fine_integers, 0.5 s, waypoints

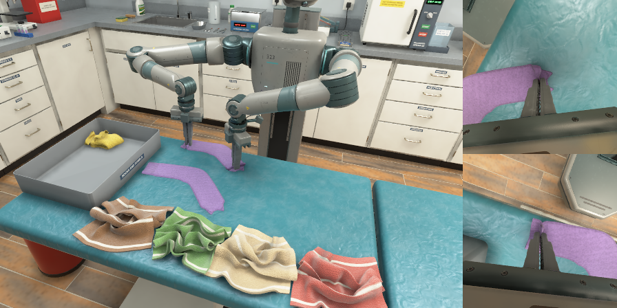R 375 -344 15, 0 0 -100, -18 98 0, 4. L 468 -96 14, 0 0 -100, 71 70 0, 3. Base. Camera 1402 169 724, -79 -24 -56, -31 95 3
37476,-34401,1460,-2891,31277,-36,366,46769,-9560,1442,-12114,-28978,62,322,0,0,0

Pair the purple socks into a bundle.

40112,-34563,6578,-2886,31286,18,382,49474,-9965,6494,-12109,-28968,45,361,-6,-20,4
